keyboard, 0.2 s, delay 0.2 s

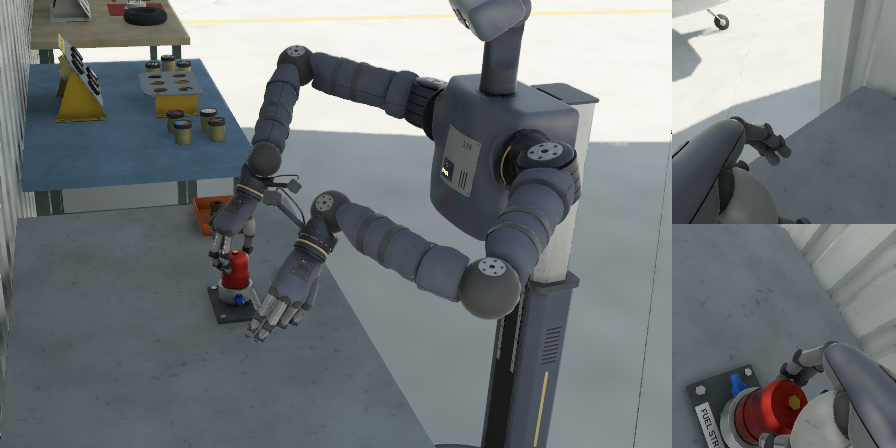R -179 859 1659, 0 100 0, -62 0 -79, 45, tips 15 17 124, 24 78 125, 6 77 125, -10 43 56, -22 42 51. L -100 777 1287, -49 87 3, 7 1 100, 61, tips 15 -9 124, 24 -85 125, 7 -85 125, -10 -41 66, -21 -39 60. Base. Camera 962, 2 42 91, 100 -4 0

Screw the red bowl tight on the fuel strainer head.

R> a1 s1 e22 x15 middle 0 1 0
